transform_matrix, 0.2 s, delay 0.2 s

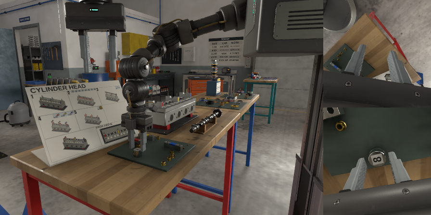R 489 0 39, 0 0 -100, -96 27 0, 42. L 448 280 335, 0 0 -100, 94 35 0, 42. Base. Camera 197 679 343, 27 -94 -21, -96 -28 0
right matrix: -0.268 -0.963 0.003 0.489 -0.964 0.268 0.000 0.000 -0.001 -0.003 -1.000 0.039; gripper: 0.042
left matrix: -0.353 0.936 0.000 0.448 0.936 0.353 -0.001 0.280 -0.001 0.000 -1.000 0.335; gripper: 0.042
base: 0.000 0.000 0.000

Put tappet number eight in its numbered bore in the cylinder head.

right matrix: -0.268 -0.963 0.004 0.489 -0.963 0.268 0.000 -0.001 -0.001 -0.004 -1.000 0.031
left matrix: -0.353 0.936 0.001 0.448 0.936 0.353 -0.001 0.280 -0.001 0.000 -1.000 0.335
